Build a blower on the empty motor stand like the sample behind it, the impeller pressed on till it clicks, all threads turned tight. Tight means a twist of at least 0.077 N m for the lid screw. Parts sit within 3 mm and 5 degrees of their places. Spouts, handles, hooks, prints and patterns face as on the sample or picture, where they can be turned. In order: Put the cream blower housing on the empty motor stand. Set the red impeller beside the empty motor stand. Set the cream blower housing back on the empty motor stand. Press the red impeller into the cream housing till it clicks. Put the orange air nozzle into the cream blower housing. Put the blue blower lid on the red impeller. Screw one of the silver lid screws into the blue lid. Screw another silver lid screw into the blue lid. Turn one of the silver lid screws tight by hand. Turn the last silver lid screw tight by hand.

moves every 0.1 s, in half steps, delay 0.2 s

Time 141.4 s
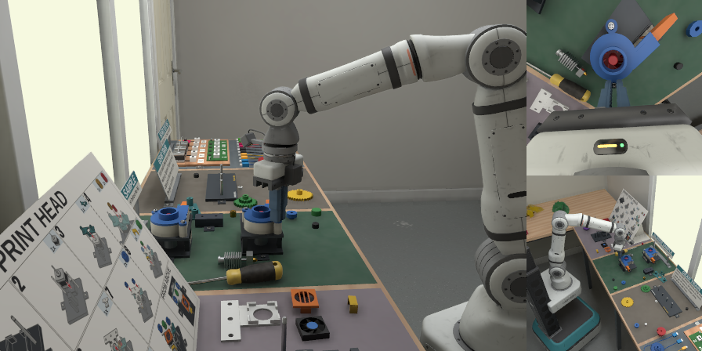C518 R507591459500600500573500568008e595508439

R500500500500626502500
R500500500500626502500
R500500500500628502500
R500500500500628502500
R500500500500626502500
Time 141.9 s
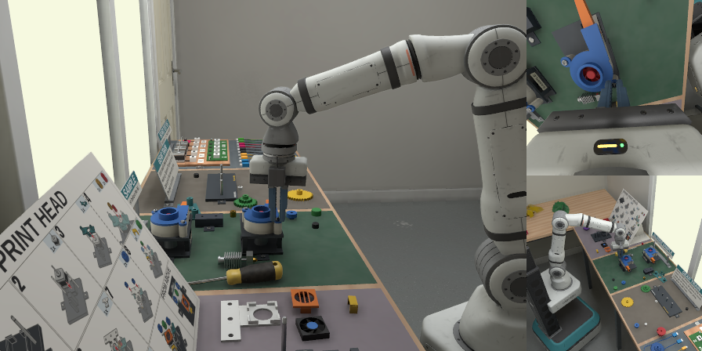C518 R507591459501600500594499465008e595508439

R500500500501626504500
R500500500501626504500
R500500500500628502500
R500500500500628500500
R500500500500626500500
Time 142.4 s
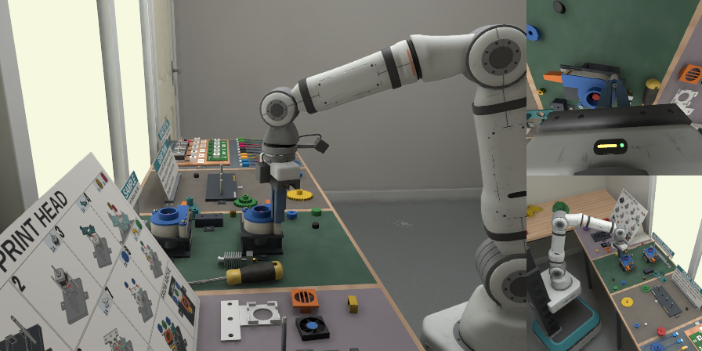C518 R507592459500600500510500401008e595508439

R500500500500626502500
R500500500500626502500
R500500500500626502500
R500500500500626502500
R500500500500628502500
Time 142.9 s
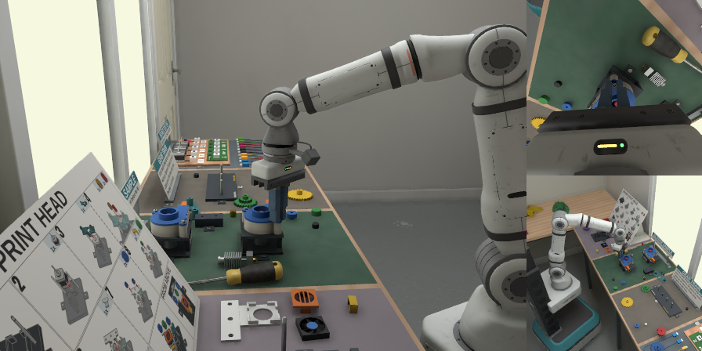C518 R507592459500600500416500446008e595508439

R500500500500628502500
R500500500500628502500
R500500500500628502500
R500500500500626502500
R500500500500610502500
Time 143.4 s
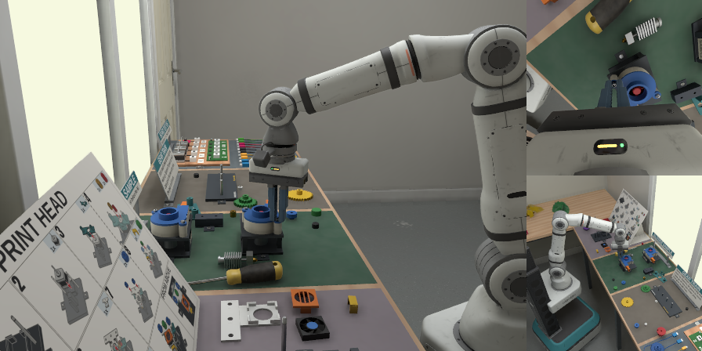C518 R507592459501600500414501552008e595508439

R500500500500588502500
R500500500500552500500
R500500500500522500500
hold
hold
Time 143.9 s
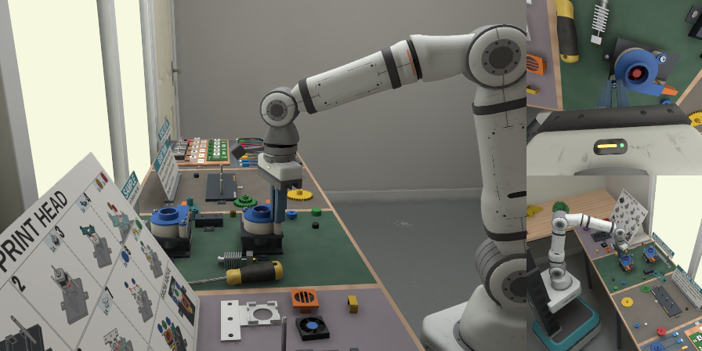C518 R507592459500600500460500592008e595508439

R500502500500548500500
R500502500500586500500
R500502500500572500500
R500502500500532500500
hold
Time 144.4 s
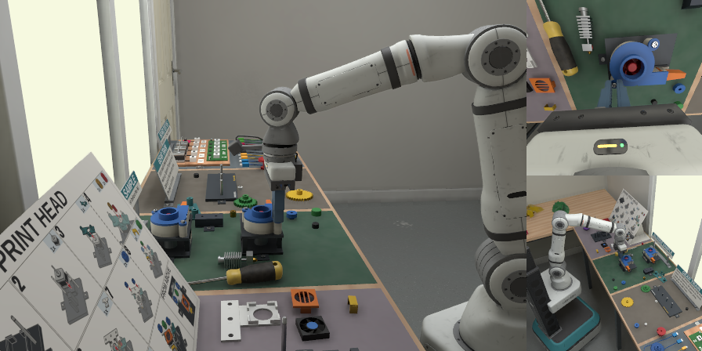C518 R507592459500600500499500600008e595508439

hold
R500502500500500500510
R500502500500500500508
hold
hold
R500500498
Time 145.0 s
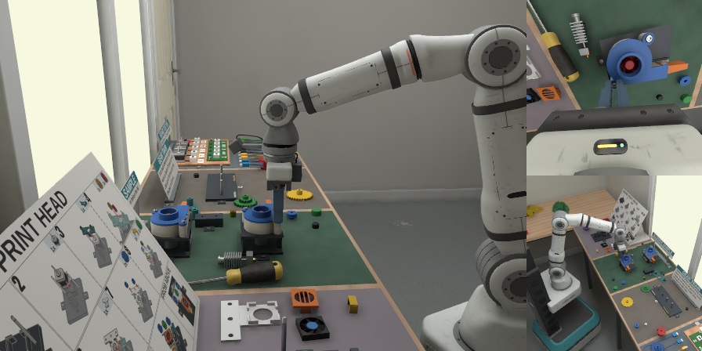C518 R507592459500600500502500600016e595508439

R500496498
R500488498
R500468500
R502448500500500500534
R508432499
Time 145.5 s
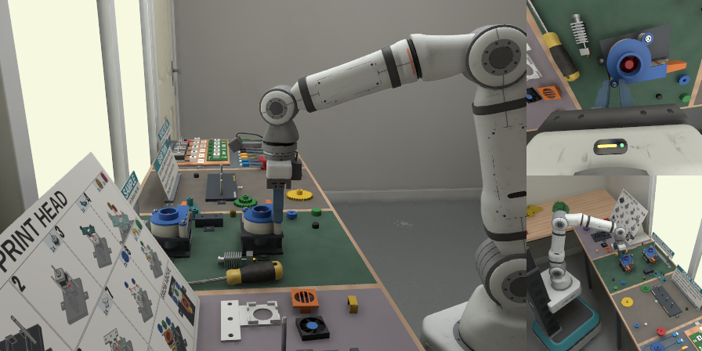C518 R507589459500600500502500600016e595508439

R515424495
R529426493
R543434491
R553446489
R553458487
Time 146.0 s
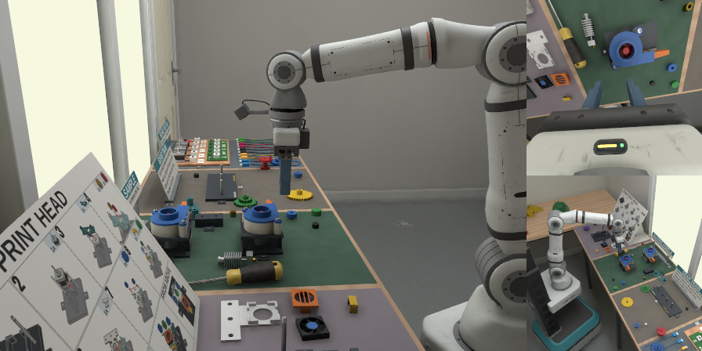C518 R513571458500600500502500600050e604506437

R541472491
R525482494
R512492498
hold
hold
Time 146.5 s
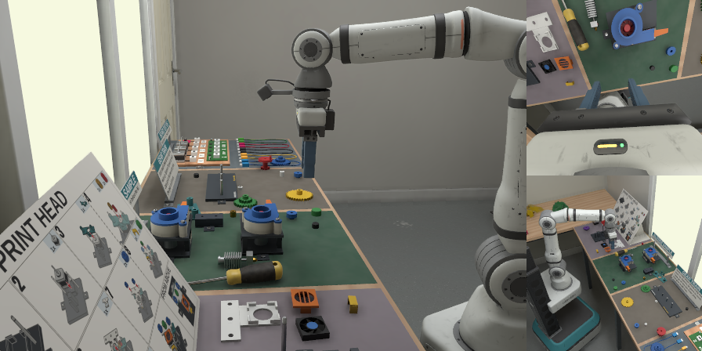C518 R522564456500600500502500600050e613505435

hold
hold
hold
hold
hold
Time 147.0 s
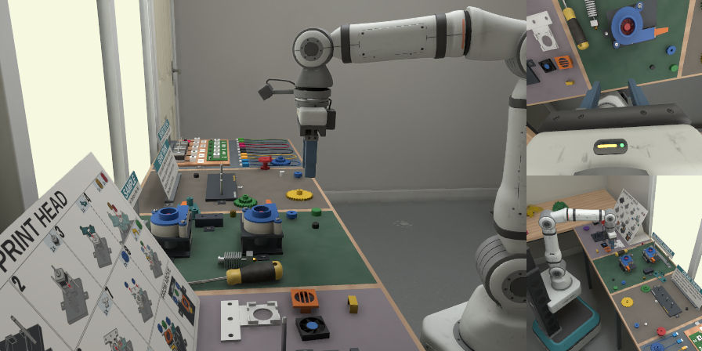C518 R522564456500600500502500600050e613505435

hold
hold
hold
hold
hold
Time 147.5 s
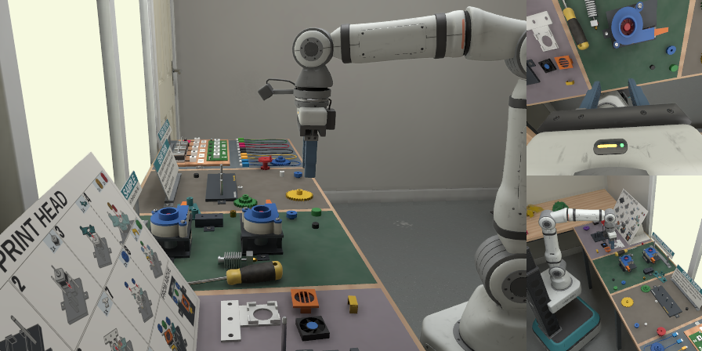C518 R522564456500600500502500600050e613505435

done
